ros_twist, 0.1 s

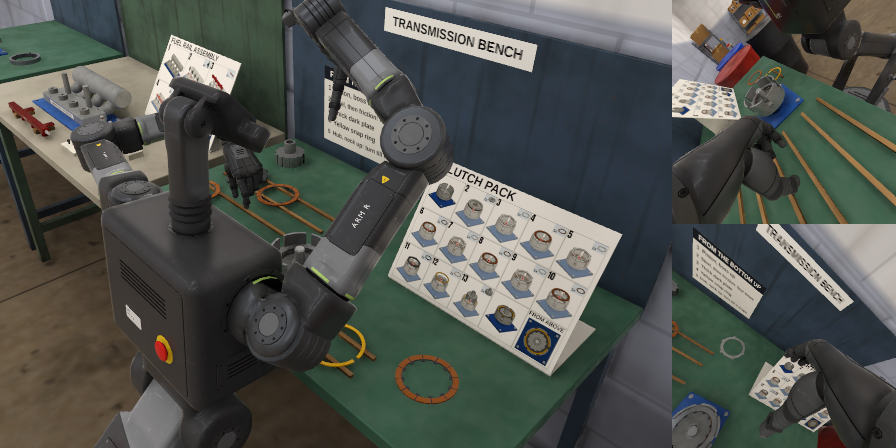R 434 49 1272, 0 0 -100, 100 0 0, 96, tips 15 -12 123, 21 106 124, 4 106 125, -13 107 122, -28 104 102. L 358 357 957, -1 -1 -100, 19 98 -1, 30, tips 15 -15 124, 15 -78 125, 6 -44 74, -10 -40 66, -21 -39 60. Base. Camera -355 -711 1713, 59 60 -55, 72 -69 2

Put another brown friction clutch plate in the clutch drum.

right_twist: {linear: {x: 0.000, y: 0.000, z: 0.000}, angular: {x: 0.00, y: 0.00, z: 0.00}}
right_gripper: {position: 0.096}
right_thumb: {thumb_x: 0.000, thumb_y: 0.000, thumb_z: 0.000}
right_index: {index_x: 0.000, index_y: 0.000, index_z: 0.000}
right_middle: {middle_x: 0.000, middle_y: 0.000, middle_z: 0.000}
right_ring: {ring_x: 0.000, ring_y: 0.000, ring_z: 0.000}
right_little: {little_x: 0.000, little_y: 0.000, little_z: 0.000}
left_twist: {linear: {x: 0.023, y: 0.232, z: -0.037}, angular: {x: 0.01, y: 0.03, z: 0.38}}
left_gripper: {position: 0.031}
left_thumb: {thumb_x: 0.000, thumb_y: 0.000, thumb_z: 0.000}
left_index: {index_x: 0.000, index_y: 0.000, index_z: 0.000}
left_middle: {middle_x: 0.000, middle_y: 0.000, middle_z: 0.000}
left_ring: {ring_x: 0.000, ring_y: 0.000, ring_z: 0.000}
left_little: {little_x: 0.000, little_y: 0.000, little_z: 0.000}
cmd_vel: {linear: {x: 0.000, y: 0.000}, angular: {z: 0.00}}
